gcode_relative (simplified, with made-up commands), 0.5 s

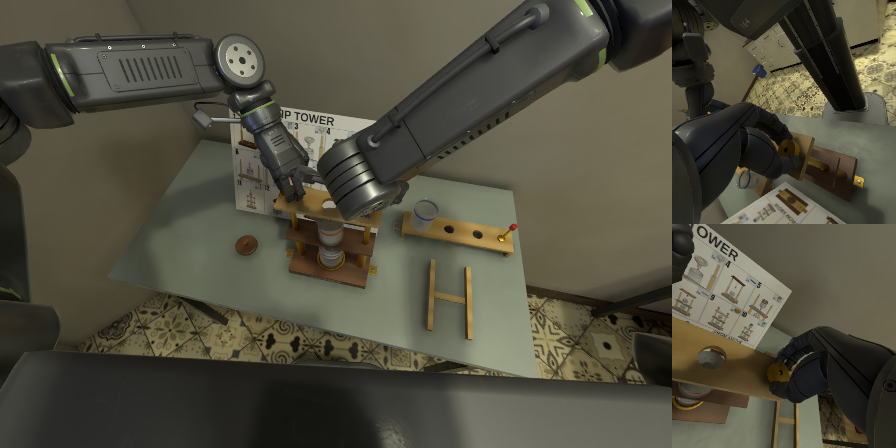R 402 -44 284, 0 0 -100, 87 -49 0, 21, tips 11 24 104, 20 57 105, 5 57 105, -9 35 47, -18 35 43. L 430 112 285, 0 0 -100, 74 67 -1, 20, tips 14 -24 104, 20 -56 105, 5 -57 105, -8 -35 47, -18 -35 43. Base. Head 3 59. Camera 121 5 681, 52 3 -85, 5 -100 0

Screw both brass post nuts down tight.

T1 G91 G1 X0.2 Y0.3 Z0.1 A0.0 B-0.2 C-5.9 S5.5
T1 M100 (thumb) 0.9 0.5 -0.7
T1 M100 (ring) -0.3 1.3 -0.2
T2 G91 G1 X-0.6 Y0.2 Z0.4 A-0.2 B0.0 C-6.0 S5.2
